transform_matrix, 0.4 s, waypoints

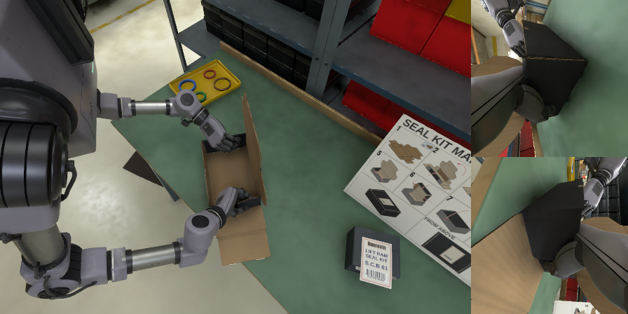R 336 -141 25, 73 -8 -68, 10 100 -1, 0, tips 13 38 124, 21 51 124, 5 52 124, -11 52 121, -29 51 110. L 356 98 32, 71 -5 -71, 5 100 -2, 4, tips 12 -38 122, 21 -56 123, 5 -57 124, -12 -58 122, -30 -58 109. Base. Camera 275 -452 841, 8 52 -85, 96 -26 -6
right matrix: -0.678 0.099 0.728 0.336 0.061 0.995 -0.078 -0.141 -0.732 -0.009 -0.681 0.025; gripper: 0.000; thumb: 0.013 0.038 0.124; index: 0.021 0.051 0.124; middle: 0.005 0.052 0.124; ring: -0.011 0.052 0.121; little: -0.029 0.051 0.110
left matrix: -0.706 0.049 0.707 0.356 0.023 0.999 -0.046 0.098 -0.708 -0.016 -0.706 0.032; gripper: 0.004; thumb: 0.012 -0.038 0.122; index: 0.021 -0.056 0.123; middle: 0.005 -0.057 0.124; ring: -0.012 -0.058 0.122; little: -0.030 -0.058 0.109
base: 0.000 0.000 0.000

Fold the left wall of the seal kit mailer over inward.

right matrix: -0.668 0.095 0.738 0.336 0.063 0.995 -0.071 -0.139 -0.741 -0.001 -0.671 0.019; thumb: 0.017 0.052 0.119; index: 0.020 0.046 0.122; middle: 0.005 0.048 0.123; ring: -0.011 0.051 0.121; little: -0.028 0.048 0.109
left matrix: -0.684 0.096 0.723 0.357 -0.007 0.990 -0.138 0.101 -0.729 -0.100 -0.677 0.037; gripper: 0.000; thumb: 0.020 -0.073 0.103; index: 0.020 -0.039 0.116; middle: 0.005 -0.049 0.120; ring: -0.012 -0.054 0.120; little: -0.030 -0.056 0.109
